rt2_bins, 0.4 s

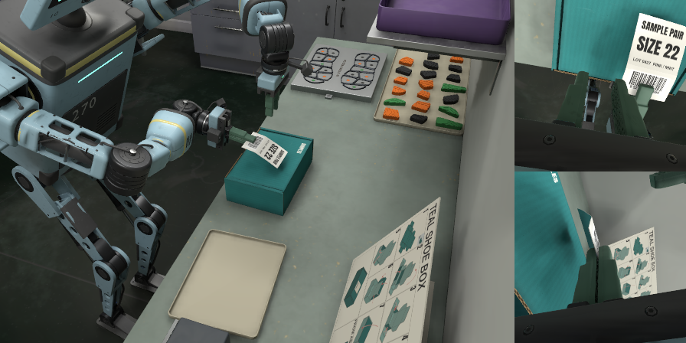R 519 121 953, 99 5 -15, 15 1 99, 0. L 548 195 1019, -7 0 -100, 6 -100 0, 26. Base. Camera 1027 -813 1751, -35 67 -65, 90 44 -3

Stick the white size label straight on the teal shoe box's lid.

0 127 131 128 128 127 129 255 128 128 128 128 128 128 195 128 128 128
